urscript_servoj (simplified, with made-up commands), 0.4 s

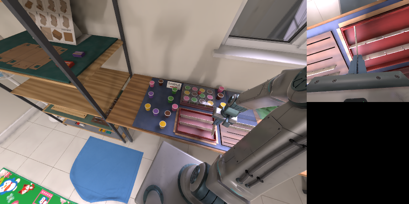R joints 7 19 3 131 -2 30 -4, 428 -31 113, 1 0 -100, -1 100 0, 1. Torso joints 502. Base. Camera -12 186 724, 52 29 -81, 48 -88 0
servoj([0.1257, 0.3287, 0.0452, 2.2840, -0.0293, 0.5226, -0.0718])
rq_move(252)
set_torso([0.502])
set_base([0.000, 0.000, 0.0000])

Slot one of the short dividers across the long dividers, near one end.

servoj([0.0927, 0.3393, 0.1006, 2.3203, -0.0718, 0.4765, -0.1601])
rq_move(254)
set_base([0.000, 0.000, -0.0001])
